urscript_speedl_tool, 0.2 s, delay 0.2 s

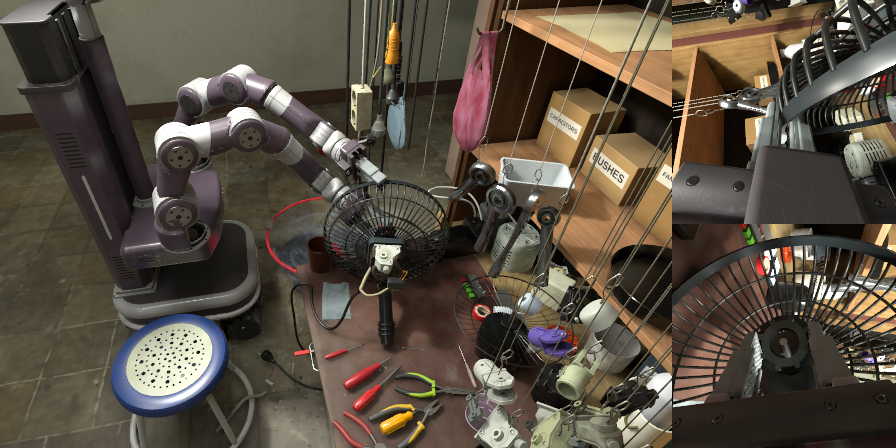R 127 745 877, 75 32 -57, 38 -93 -2, 47. L 111 587 874, 63 15 -76, 15 94 30, 11. Camera 915, 0 64 77, 100 0 0

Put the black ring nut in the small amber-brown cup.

speedl(in_tool([-0.012, -0.015, -0.084, 0.03, 0.09, 0.00]), a=5) # right
rq_move(161) # right
speedl(in_tool([0.000, 0.000, 0.000, 0.00, 0.00, 0.00]), a=5) # left
rq_move(234) # left
